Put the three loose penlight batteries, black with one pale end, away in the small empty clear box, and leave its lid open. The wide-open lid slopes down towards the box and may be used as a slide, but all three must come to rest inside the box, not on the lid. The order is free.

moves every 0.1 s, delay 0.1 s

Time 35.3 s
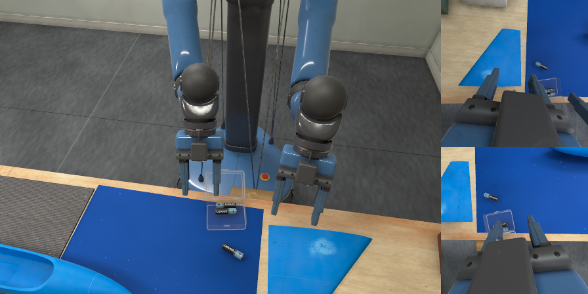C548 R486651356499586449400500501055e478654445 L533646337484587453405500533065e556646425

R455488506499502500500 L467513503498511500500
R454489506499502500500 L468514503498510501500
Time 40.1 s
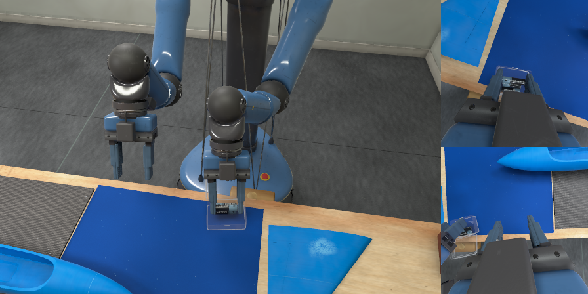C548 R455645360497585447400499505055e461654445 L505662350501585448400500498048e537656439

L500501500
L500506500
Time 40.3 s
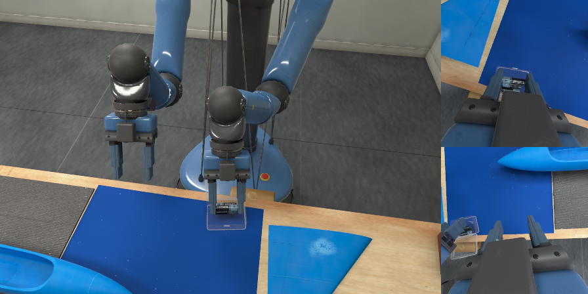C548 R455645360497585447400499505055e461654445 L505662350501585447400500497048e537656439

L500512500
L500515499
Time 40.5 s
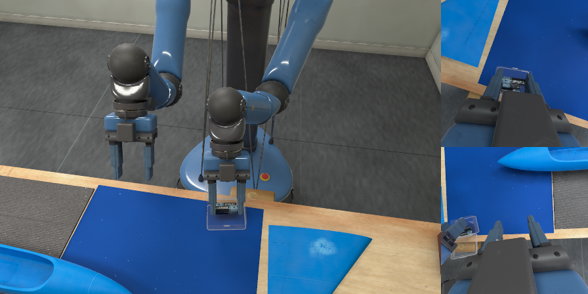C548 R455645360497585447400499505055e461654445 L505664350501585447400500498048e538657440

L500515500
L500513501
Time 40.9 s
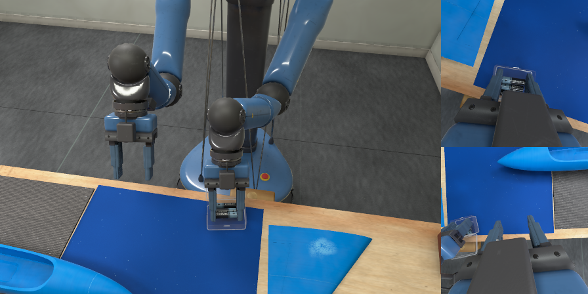C548 R455645360497585447400499505055e461654445 L505670350501585447400500498048e538660442

hold
hold
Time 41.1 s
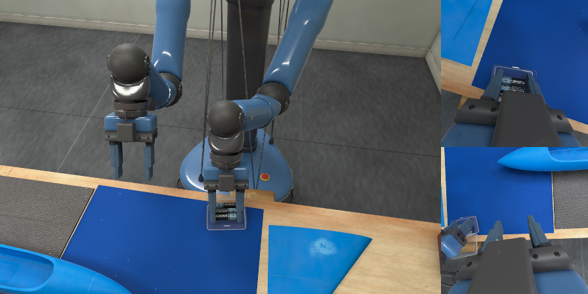C548 R455645360497585447400499505055e461654445 L505671350501585447400500498048e538660442

hold
L500499501500500500510
L500499501500500500506
hold
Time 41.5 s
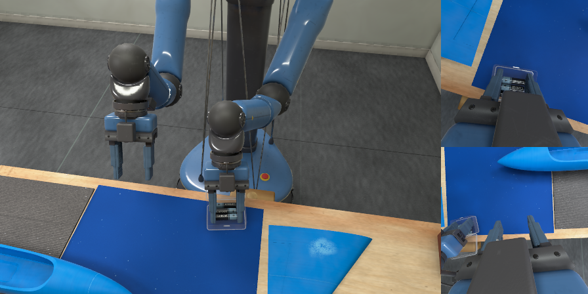C548 R455645360497585447400499505055e461654445 L505671350501585447400500498048e539660442

L500500500
hold
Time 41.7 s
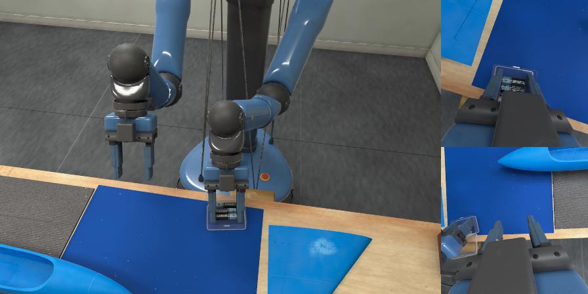C548 R455645360497585447400499505055e461654445 L505671350501585447400500498057e539660442

hold
L500493500
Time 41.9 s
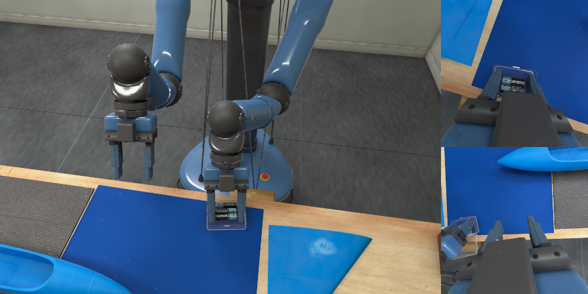C548 R455645360497585447400499505055e461654445 L505671350501585447400500498054e539660442

L500480500
L501469503499500500500
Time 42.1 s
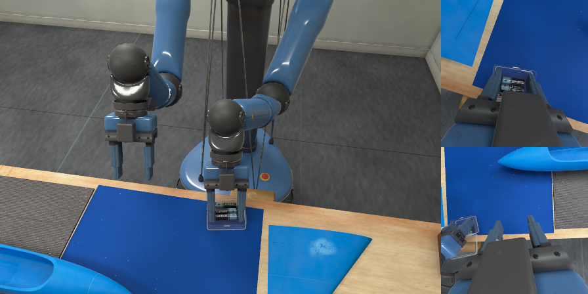C548 R455645360497585447400499505055e461654445 L505669350501585447400500498054e538660442

L503461508497500501500
L506461514496500502500
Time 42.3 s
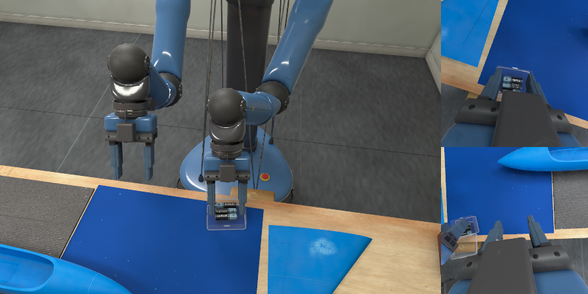C548 R455645360497585447400499505055e461654445 L505662351501584446400500498054e537657440

L508465517495500502500
L508472517495500502500
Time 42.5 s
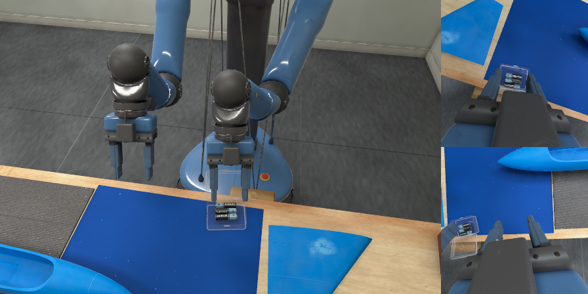C548 R455645360497585447400499505055e461654445 L507653354499582443400498498054e537657440

L506478514497499502500
L504486509498499501500
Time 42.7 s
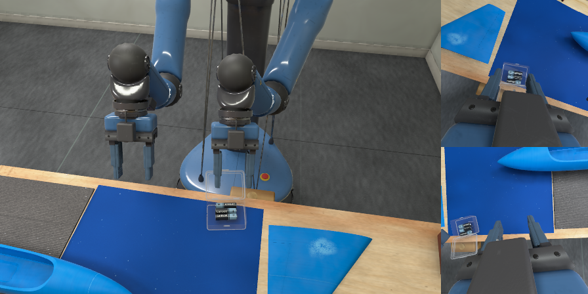C548 R455645360497585447400499505055e461654445 L508647358498580440400496498054e537658441

L501494503
L500499500
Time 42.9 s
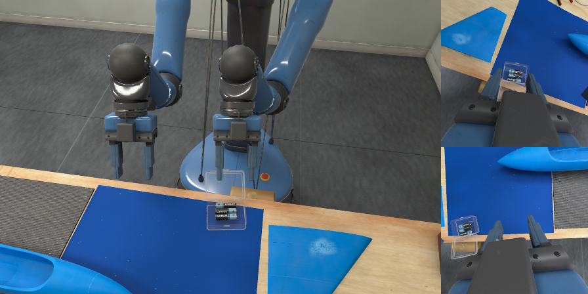C548 R455645360497585447400499505055e461654445 L509645359498579439400495497054e537658441

hold
hold
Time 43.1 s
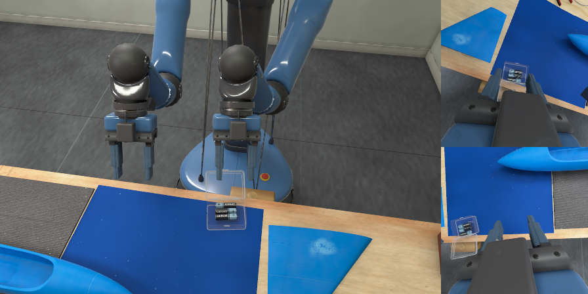C548 R455645360497585447400499505055e461654445 L509645359498579439400495497054e537658441

hold
hold
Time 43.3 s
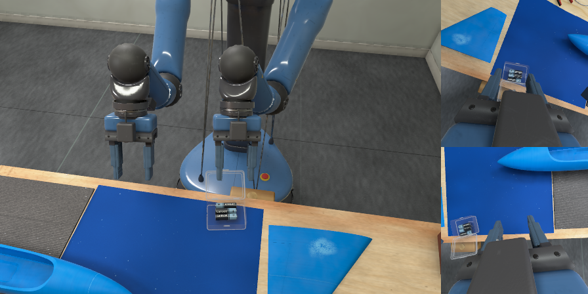C548 R455645360497585447400499505055e461654445 L509645359498579439400495497054e537658441

hold
hold
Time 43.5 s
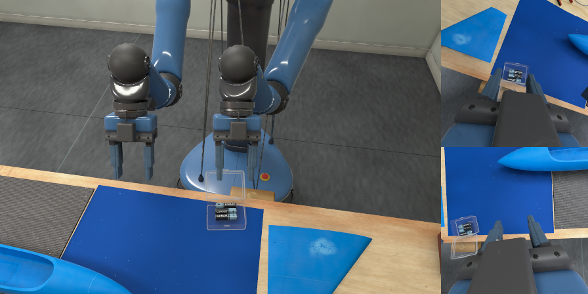C548 R455645360497585447400499505055e461654445 L509645359498579439400495497054e537658441

hold
hold
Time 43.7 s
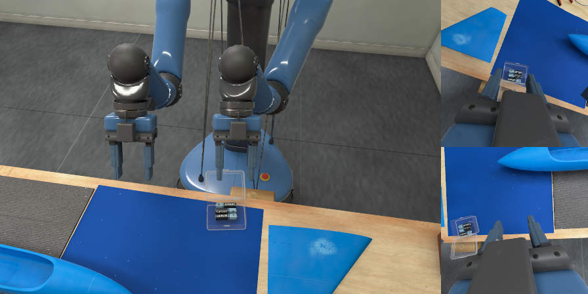C548 R455645360497585447400499505055e461654445 L509645359498579439400495497054e537658441

done
